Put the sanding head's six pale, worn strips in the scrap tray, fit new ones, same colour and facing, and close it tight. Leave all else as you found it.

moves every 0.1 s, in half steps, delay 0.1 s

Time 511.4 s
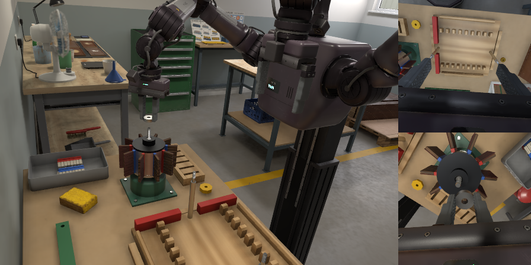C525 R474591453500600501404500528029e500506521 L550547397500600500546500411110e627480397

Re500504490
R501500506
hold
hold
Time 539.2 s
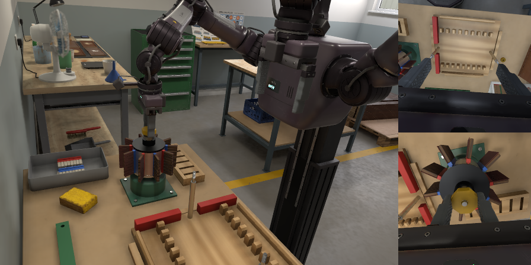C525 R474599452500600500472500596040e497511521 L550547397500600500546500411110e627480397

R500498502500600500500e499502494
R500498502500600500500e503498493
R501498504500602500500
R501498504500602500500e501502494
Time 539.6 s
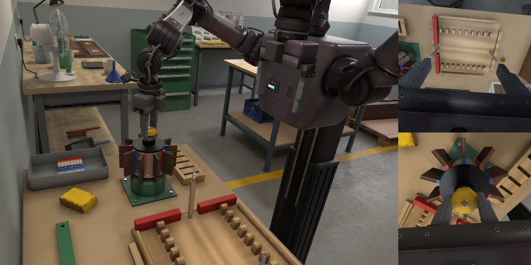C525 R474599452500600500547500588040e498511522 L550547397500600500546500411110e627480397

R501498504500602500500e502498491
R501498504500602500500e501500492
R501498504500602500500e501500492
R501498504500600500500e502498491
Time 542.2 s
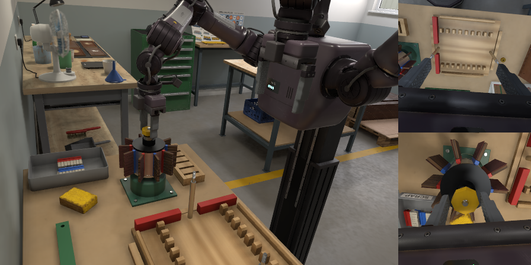C525 R474599452500600500575500434051e498509521 L550547397500600500546500411110e627480397

R502498502500400500500
R500500502500400500500e516478489
R503500504500398500500e511488492
R503498504498398500500
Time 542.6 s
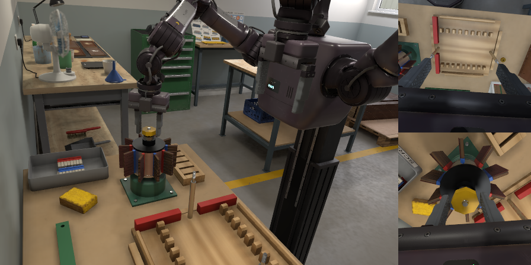C525 R474599452500600500600500497051e501505520 L550547397500600500546500411110e627480397

R501498504500400500500e499502496
R500498502500400500500e497506494
R500500502500398500500e497506496
R500498502500398500500e499504496
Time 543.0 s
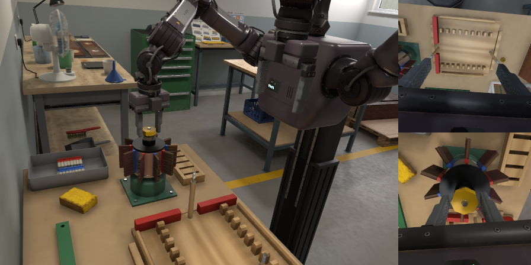C525 R474599452500600500566500575051e501505520 L550547397500600500546500411110e627480397

R502498502500398500500e499504496
R503498504498400500500
R503498504498400500500e500502498
R500498502500398502500e499504494
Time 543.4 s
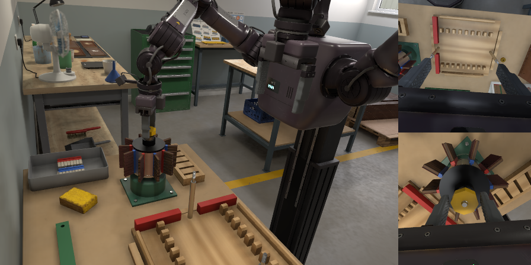C525 R474599452500600500494500600051e501505520 L550547397500600500546500411110e627480397

R500500502500398500500e499504494
R500498502500398500500e499504496
R503500504500398500500
R503498504500400500500e499502496
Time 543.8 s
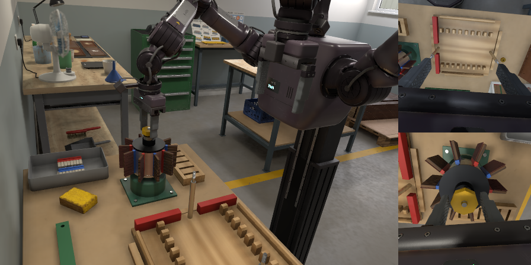C525 R474599452500600500425500566051e502504519 L550547397500600500546500411110e627480397

R502498502498400500500
R500500502500398500500e499504496
R500498502500398500500e497508494
R502500502500400500500
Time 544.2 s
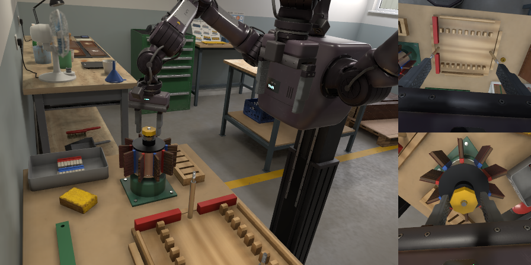C525 R474599452500600500400500503051e501504520 L550547397500600500546500411110e627480397

R503498504500400500500e499502496
R503498504500398500500e494510499
R501500504500406500500
R500498502500442500500e501500494
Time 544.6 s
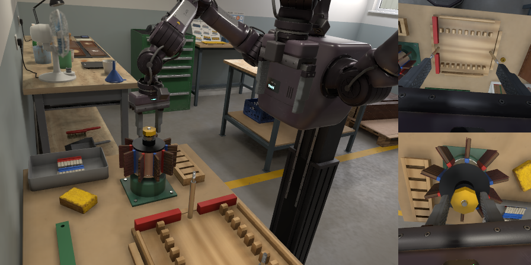C525 R474599452500600500426500432051e501505520 L550547397500600500546500411110e627480397

R502498502
hold
R502500502500500500460
R502498502500500500460
R501498504500500500460
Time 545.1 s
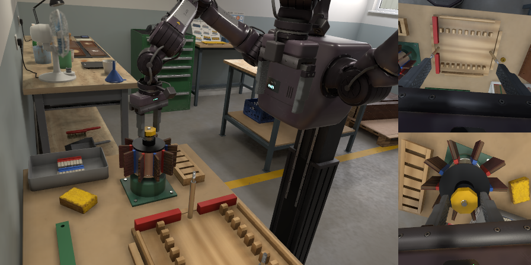C525 R474599452500600500439500421050e501505520 L550547397500600500546500411110e627480397

R501498504
R502498502500500500460
R502498502500500500490
R502498502498508500490
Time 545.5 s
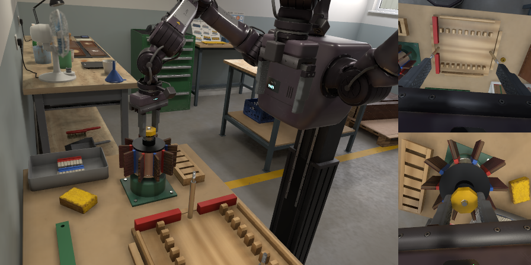C525 R474599452500600500439500421040e501504520 L550547397500600500546500411110e627480397

R502498502500544500490
R502498502500582500500
R502498502498598500500
R500498502498602500500
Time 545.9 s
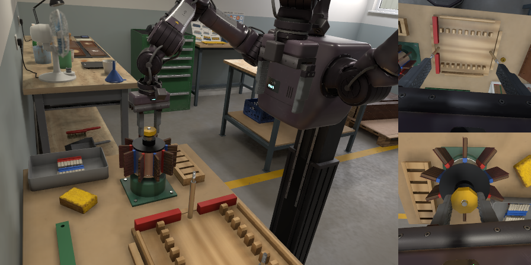C525 R474599452500600500412500453040e500507520 L550547397500600500546500411110e627480397

R500498502500602500500
R500498502500602500500e497508496
R500498502500602500500
R500498502500600500500e501502496
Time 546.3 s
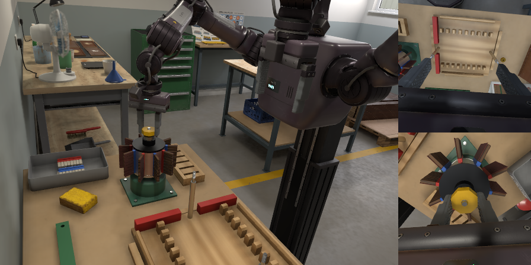C525 R474599452500600500408500539040e497511521 L550547397500600500546500411110e627480397

R500498502500602500500
R500498502500602500500e501500496
R498498502500602500500e503494493
R498498502500602500500e503496493
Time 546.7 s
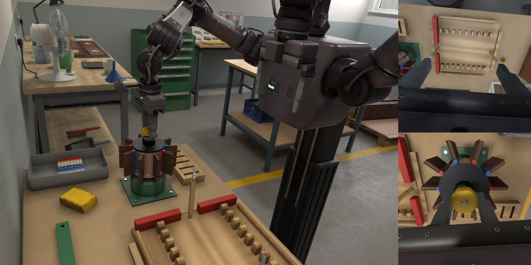C525 R474599452500600500462500593040e497511521 L550547397500600500546500411110e627480397

R498498502500602500500e501502496
R498498502500600500500e501502494
R498498502500600500500e503496493
R498498502500602500500e501500494
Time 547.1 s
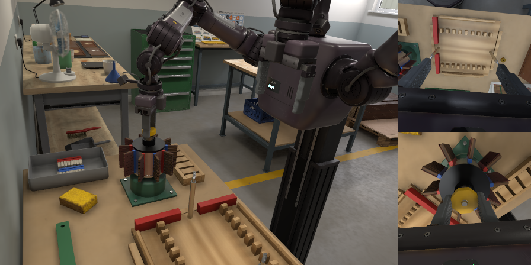C525 R474599452500600500529500596040e497511522 L550547397500600500546500411110e627480397

R499498504500602500500e499502494
R499498504500602500500e499504494
R499498504500602500500e501502494
R499498504500602500500e499504496
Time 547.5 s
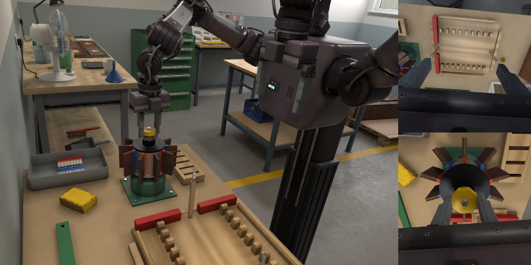C525 R474599452500600500589500546040e497511522 L550547397500600500546500411110e627480397

R499498504500602500500e502498491
R501498504500600500500
R501498504500600500500e501502494
R501498504500602500500e501500494
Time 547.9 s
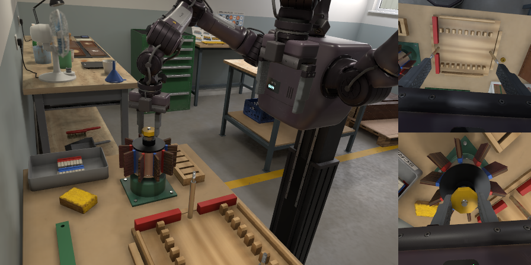C525 R474599452500600500596500471040e497512522 L550547397500600500546500411110e627480397

R501498504500602500500e501500494
R501498504500602500500e499504494
R501498504500602500500
R501498504500594500500
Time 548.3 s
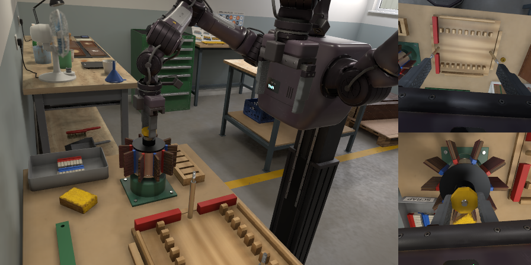C525 R474599452499600500546500411040e497512522 L550547397500600500546500411110e627480397

R501498504500558500500
hold
hold
hold
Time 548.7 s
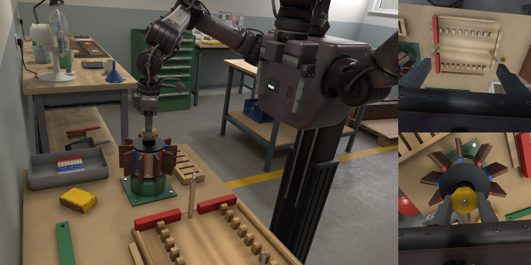C525 R474599452499600500513500401040e495515522 L550547397500600500546500411110e627480397

R503498504500500500511
hold
hold
hold
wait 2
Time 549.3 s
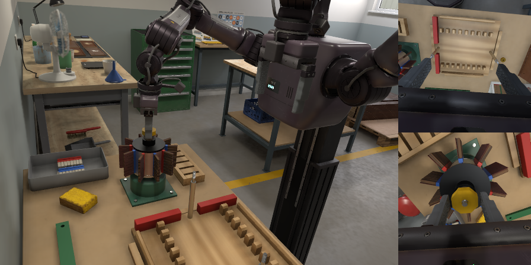C525 R474599452500600500513500401051e496515522 L550547397500600500546500411110e627480397

R500500502500476498500e505492493
R500500502500436498500
R502498502500408500500
R502498502500398502500e512478490
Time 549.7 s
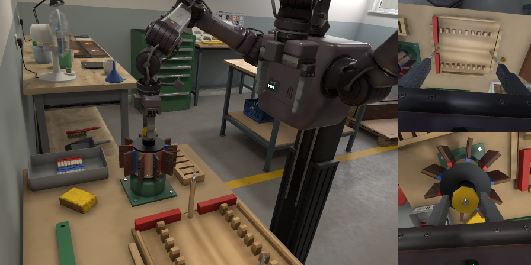C525 R474599452500600500544500410051e496513522 L550547397500600500546500411110e627480397

R502498502498398500500
R503498504500400500500
R501500504500400500500e516478487
R500500502500398500500
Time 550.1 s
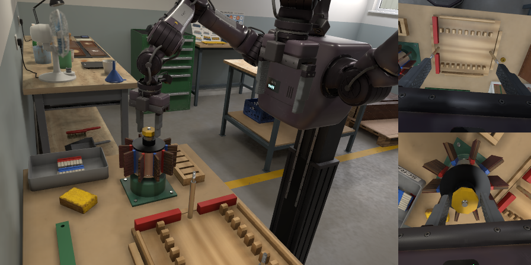C525 R474599452500600500597500477051e500507520 L550547397500600500546500411110e627480397

R502498502500398500500e507492493
R502498502500400500500
R501500504500400500500e501500496
R501498504498398500500e496508499
